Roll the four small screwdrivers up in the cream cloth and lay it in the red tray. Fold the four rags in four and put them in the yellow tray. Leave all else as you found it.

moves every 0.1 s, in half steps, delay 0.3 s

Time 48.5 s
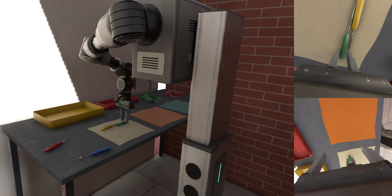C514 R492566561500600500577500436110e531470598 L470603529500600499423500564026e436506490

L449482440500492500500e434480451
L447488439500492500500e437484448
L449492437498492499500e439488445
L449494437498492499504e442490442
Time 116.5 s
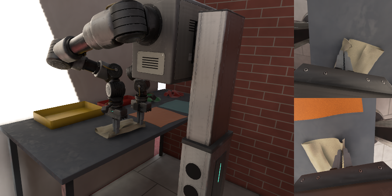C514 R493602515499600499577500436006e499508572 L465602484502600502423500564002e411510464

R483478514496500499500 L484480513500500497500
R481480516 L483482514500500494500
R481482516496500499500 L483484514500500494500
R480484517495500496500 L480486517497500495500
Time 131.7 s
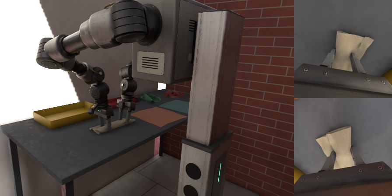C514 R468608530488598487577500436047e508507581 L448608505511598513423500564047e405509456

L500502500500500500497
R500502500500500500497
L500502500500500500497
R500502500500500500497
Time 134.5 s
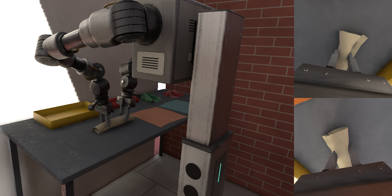C514 R468602530488598487577501436033e508504582 L448602506510598515423498564026e404507456

R492482506509500511497 L492482506508500512497
R496492505
R499500502502500501497 L499500502502500501497
hold
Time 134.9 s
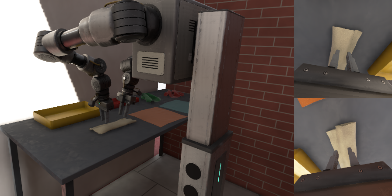C514 R466597531481598494576511436027e508501583 L446597507502598520424489563020e403503456

R500502500500500500497 L499502502500500500497
L500502500
R500502500500500500497 L500502500500500500497
R500502500
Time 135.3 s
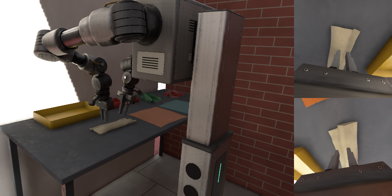C514 R466596532479598495576513437021e507500583 L446596508501598522424487563014e403502456

R500502500500500500497 L500502500500500500497
hold
R500502500500500500497 L500502500500500500497
hold
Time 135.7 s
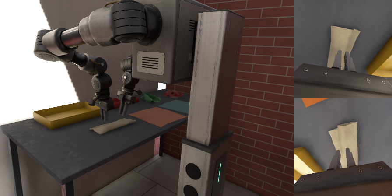C514 R466596532479598495576513437015e507500583 L446596508501598522424486563006e403502456

R500502500500500500497
hold
R500502500500500500497
hold
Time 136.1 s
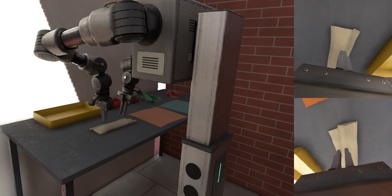C514 R466596532479598495576513437008e507500583 L446596508501598522424486563000e403502456

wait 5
R510502503501500496511 L498502490494500500512
R522502508502500491533 L494502476489500501536
R535504514503502484500 L490502462483500501500
R545506518505502478536 L488504453479500500540
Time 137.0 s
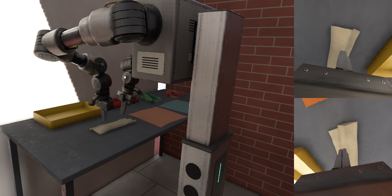C514 R466596532479598495576513437000e507500583 L446596508501598522424487563000e403502456

R548508518507502477500 L489510448477498499540
R545514515505500478511 L488516450479498500533
R532528512503500484500 L490528465484500500500
R518540507 L496538483492500501500
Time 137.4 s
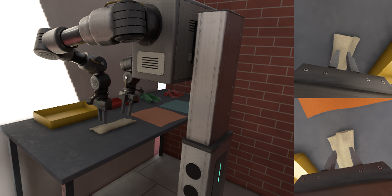C514 R472596534489599497577507436047e507498583 L444596501500599512424493564029e403500457

R507536504 L500536494
R502524501 L500524500
L500512500
hold
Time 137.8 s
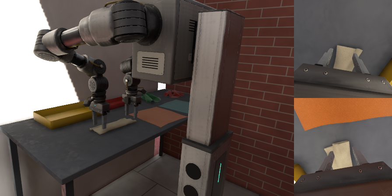C514 R479601537500600500577500436058e506501582 L442601494500600500423500564062e403503457

hold
hold
R500504500 L500504503
R500508500 L500506503
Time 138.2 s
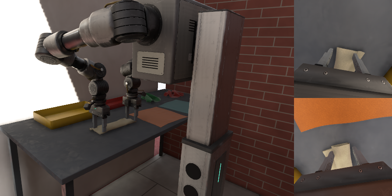C514 R479604537500600500577500436058e507503581 L442604494500600500423500564062e404505457

R500510500 L500510500
R499512502 L500512500
R499512502 L500514500
R500514500 L500512500
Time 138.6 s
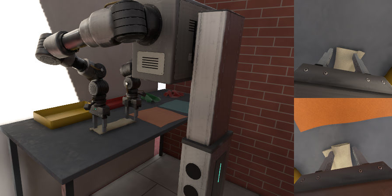C514 R479605537500600500577500436058e507504581 L442605494500600500423500564062e404506457

L500510500
R500508500
L500504500
hold
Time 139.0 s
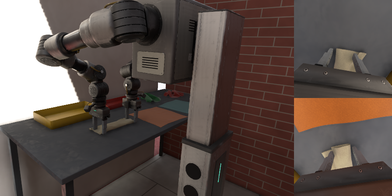C514 R479607537500600500577500436058e507505581 L442607494500600500423500564062e405507457

hold
L500504500
R501504498 L500506500
R500506500 L500506500
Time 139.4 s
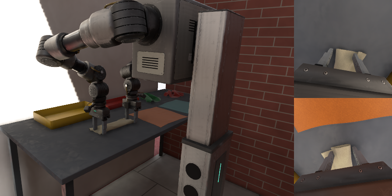C514 R479607537500600500577500436058e507506581 L442607494500600500423500564062e405507457

R500508500 L500506500
R500508500 L500508500
R501508498 L500508500
R500506500501502498492 L500506500500500500491
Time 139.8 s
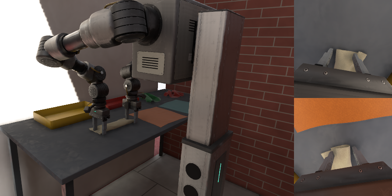C514 R479608537500600500577500436058e507506581 L442608494500600500423500564062e405508457

R499504502 L500506500
R497504500498500499487 L500506500498500499483
R497504503 L500506500
R499506502500500500490 L500506500498500499490
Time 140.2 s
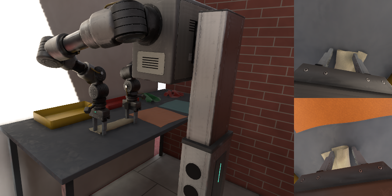C514 R479608537500600501576500436050e507507580 L442608494500600501423499564055e405508457

R497506503500500500490
R499506502500500500492 L498506499500500500490
L497506500500500500490
R499506502498500499492 L497506500498500499492
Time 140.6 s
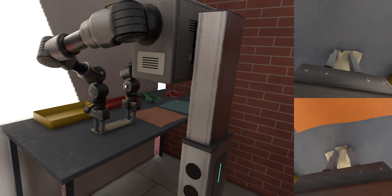C514 R479608537500600500577500436031e507506580 L442608494500600500423500564035e405508457

hold
R497506503498500499492 L498508499498500499491
L497508500
R500508503501500498495
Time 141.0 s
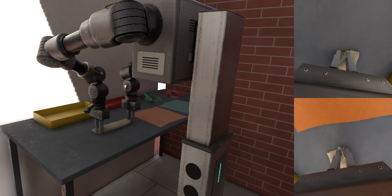C514 R478608538500600500577500436016e507506580 L441608495500600501423500564017e405508457

R499508504 L497506500
hold
L497508500
R500506503
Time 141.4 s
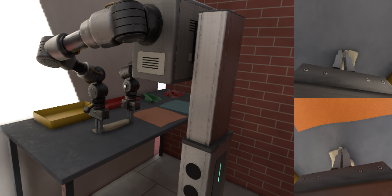C514 R478608538500600500577500436003e507506580 L441608495500600500423500564008e405508457

L497508500499500502500
hold
R500508503 L497506500
hold
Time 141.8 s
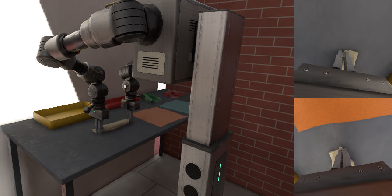C514 R478608538500600500577500436003e507506580 L441608495500600500423500564008e405508457

hold
hold
L497508500
hold
hold
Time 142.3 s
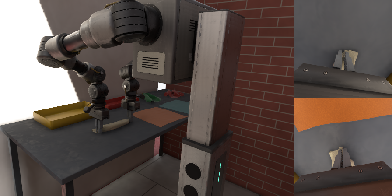C514 R478608538500600500577500436003e507506580 L441608495500600500423500564008e405508457

L497506500
L497504500
hold
hold
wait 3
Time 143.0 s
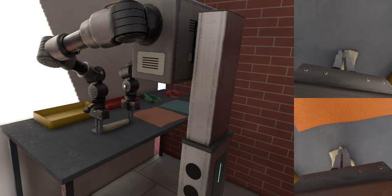C514 R478608538500600500577500436003e507506580 L441608495500600500423500564008e405508457

hold
hold
L498504499500500500497
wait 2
L499504502
hold
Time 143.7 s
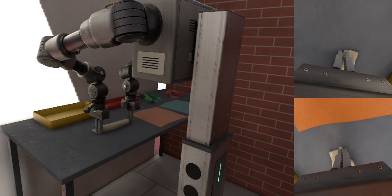C514 R478608538500600500577500436003e507506580 L441608495500600500423500564007e405508457

hold
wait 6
R499502502 L499500502
R499496502 L499496502
R500490500 L499488502
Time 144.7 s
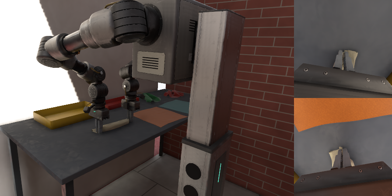C514 R478608538500600500577500436003e507506580 L441608495500600500423500564006e405508457

R500482500 L500482500
R498478499 L502478501
R498476499 L502478501
R497478500 L500478503
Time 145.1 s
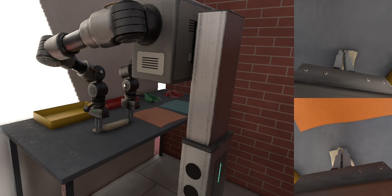C514 R478607538500600500577500436003e507505580 L441606495500600500423500564006e405507457

R497478503 L497480503
R496480505 L496480505
R495478503 L495478503
R493478505 L496478505
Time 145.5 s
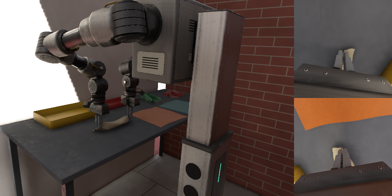C514 R477602538500600500577500436003e506502581 L441601496500600500423500564006e404504457

R493478505 L495480503
R495480506 L496480505
R495480506 L495480506
R493480505 L495480506
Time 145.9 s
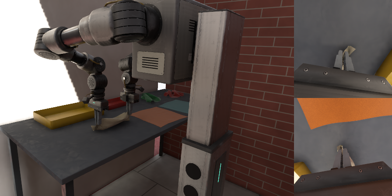C514 R476597539500600500577500436003e506499582 L440597496500600500423500564006e403501457

R495480503 L495480503
R495480503 L495478503
R493480505 L493480505
R495486503 L496486505
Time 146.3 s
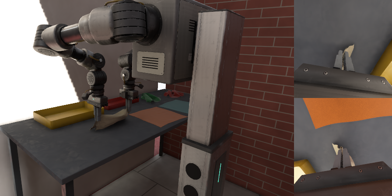C514 R475592540500600500577500436003e506495583 L439592497500600500423500564006e402497457

R497492503 L499492502
hold
hold
hold
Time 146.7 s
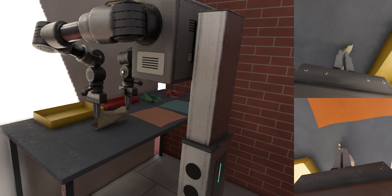C514 R474589541500600500577500436003e506492583 L438588498500600500423500564006e402494457

hold
hold
hold
hold
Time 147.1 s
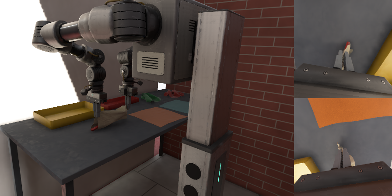C514 R473588541500600500577500436003e506492583 L438588498500600500423500564006e402494457

R501506498 L501506498
R503512497e498502499 L505512497
R505518494499500502500e502504501 L508518494
R508522494 L511524491
R508524494 L512526489e505512504
R508524494 L512526489
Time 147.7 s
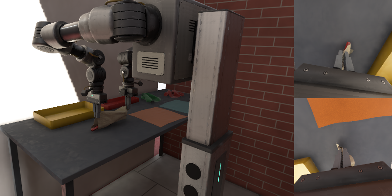C514 R474590541500600500577500436003e506492583 L438589498500600500423500564006e402495457

R507524492 L511524491
R508524494 L511524491
R508526494 L512526489
R508526494 L513526488
